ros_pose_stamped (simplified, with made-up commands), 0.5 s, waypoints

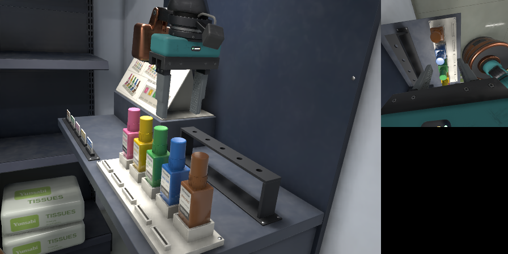R 719 -198 1032, -3 6 -100, -88 -48 0, 61. Camera 650 -708 1165, 17 94 -31, 98 -15 9
pose: {position: {x: 0.7192, y: -0.1977, z: 1.0320}, orientation: {x: -0.860, y: 0.509, z: 0.031, w: 0.019}}
gripper: {position: 0.0614}

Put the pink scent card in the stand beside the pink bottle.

pose: {position: {x: 0.6124, y: -0.0553, z: 0.9964}, orientation: {x: -0.693, y: 0.707, z: 0.097, w: 0.101}}
